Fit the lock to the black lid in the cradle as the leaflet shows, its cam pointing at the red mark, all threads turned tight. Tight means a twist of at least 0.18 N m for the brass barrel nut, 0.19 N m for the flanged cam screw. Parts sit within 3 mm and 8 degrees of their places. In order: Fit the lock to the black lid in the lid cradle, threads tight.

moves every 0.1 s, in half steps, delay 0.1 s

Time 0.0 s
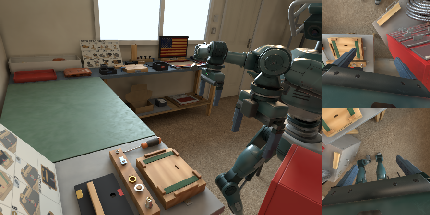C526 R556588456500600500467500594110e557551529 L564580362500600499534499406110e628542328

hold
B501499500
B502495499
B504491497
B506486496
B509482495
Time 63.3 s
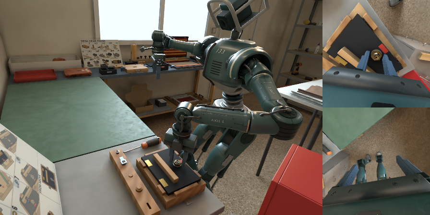C526 R496588535500600500479500598110e506551608 L524635401499600498598500482038e597574385

L500500500502392500462
L500500500500432500500
L500500500500474500500
hold
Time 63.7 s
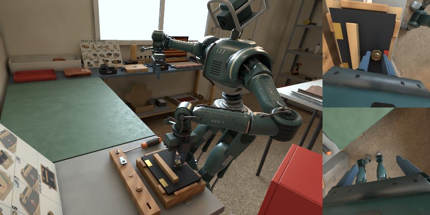C526 R496588535500600500479500598110e506551608 L524635401500600499590501544026e597575385

hold
hold
L498500500500510500500
L498500500498550500500
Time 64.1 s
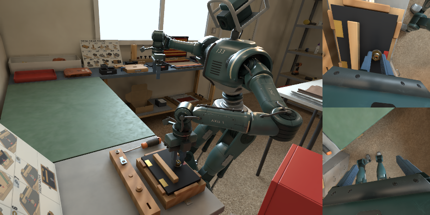C526 R496588535500600500479500598110e506551608 L524635401500600499591501542025e597575385

L498500500498592502500
L500500500500612502500
L500500500500616500500
L500500500498616500500
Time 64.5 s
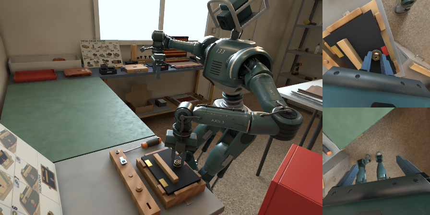C526 R496588535500600500479500598110e506551608 L524635401499600499595500468025e597574385

L500500500498618500500
L500500500498618500500
L500500498498616500500
L500500498498616500500
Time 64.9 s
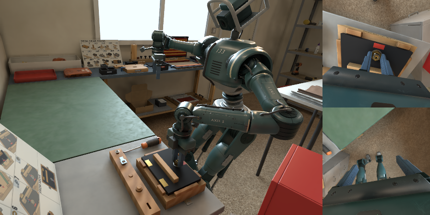C526 R496588535500600500479500598110e506551608 L524635402499600499536499407025e597573384

L500500498498618500500
L498500498498618500500
L498500498498616500500
L498500498498616502500
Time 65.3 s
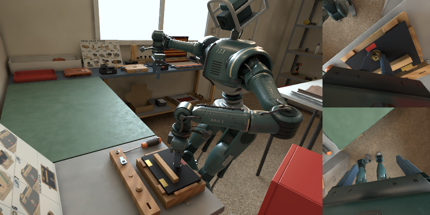C526 R496588535500600500479500598110e506551608 L524635402500600499452499412025e596573384

L498500498498616502500
L498500498498618502500
L498500498498618502500
L498500498498616502500
